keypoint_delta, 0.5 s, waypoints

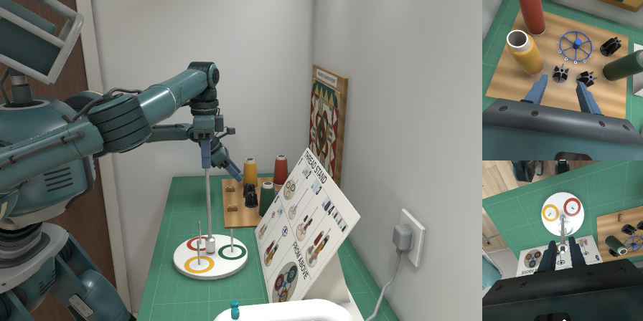R -90 326 917, 0 100 0, -5 0 100, 24. L -19 510 1291, 62 78 6, 9 1 -100, 56. Base. Camera 605, 0 33 94, 100 1 0

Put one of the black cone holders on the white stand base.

R499500500520500524484500475 L500500500 B500500500
